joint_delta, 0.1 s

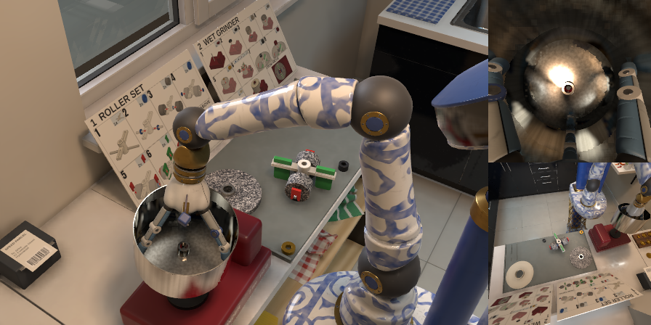R joints 14 8 28 110 11 61 5, 434 138 1118, -1 24 -97, 100 6 1, 142, tips 0 -97 137, 75 47 145, -79 48 143. Torso joints 588. Base. Camera -41 657 1961, 40 -62 -67, -84 -55 1

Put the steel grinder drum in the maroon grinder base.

R510530496475519531482500t500493496i519510477m486506481 B500500500
